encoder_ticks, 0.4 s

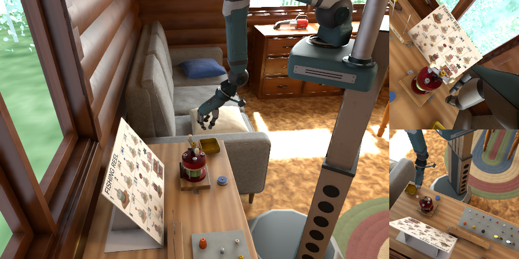R joints -36 60 126 -44 -10, 399 258 218, 8 -7 -99, 72 69 1, 0, tips 15 36 124, 16 58 125, 6 44 74. Torso joints 961. Base. Camera -72 1126 839, 44 -72 -54, -86 -51 -1
1639,2731,3484,1547,1935,0,15,36,124,16,58,125,6,44,74,961,0,0,2048

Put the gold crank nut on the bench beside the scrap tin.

1618,2741,3434,1582,2059,15,15,26,124,15,68,125,6,44,74,961,0,0,2048
